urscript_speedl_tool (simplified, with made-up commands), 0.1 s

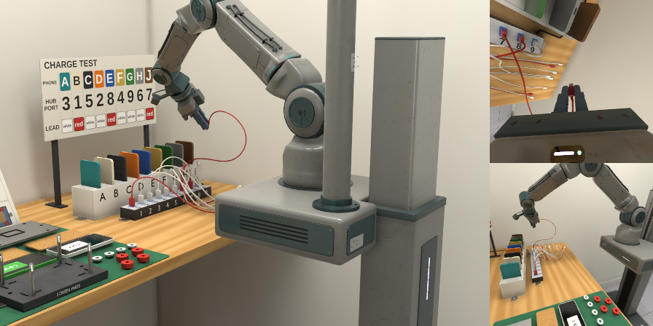R -124 274 1967, 46 75 47, -4 -51 86, 11. Base. Camera 503, 0 20 98, 100 0 0

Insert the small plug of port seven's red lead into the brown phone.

speedl(in_tool([0.093, 0.079, -0.006, -0.17, 0.05, -1.52]), a=5)
rq_move(255)
set_base([0.000, 0.000, 0.00])
